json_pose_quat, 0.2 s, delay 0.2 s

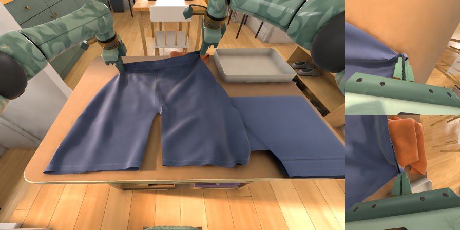R 763 -121 98, 33 6 -94, 94 -1 33, 2. L 756 222 28, 25 0 -97, 97 0 25, 3. Base. Head 0 53. Camera 230 0 378, 61 0 -80, 0 -100 0
{"right": {"position": [0.763, -0.121, 0.098], "rotation": [0.098, 0.698, 0.695, 0.139], "gripper": 0.002}, "left": {"position": [0.756, 0.222, 0.028], "rotation": [0.091, 0.702, 0.701, 0.089], "gripper": 0.003}, "base": [0.000, 0.000, 0.000], "head": [0.001, 0.919]}

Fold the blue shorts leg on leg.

{"right": {"position": [0.766, -0.111, 0.105], "rotation": [0.144, 0.682, 0.684, 0.214], "gripper": 0.003}, "left": {"position": [0.760, 0.224, 0.028], "rotation": [0.098, 0.701, 0.700, 0.097], "gripper": 0.001}, "head": [0.001, 0.918]}
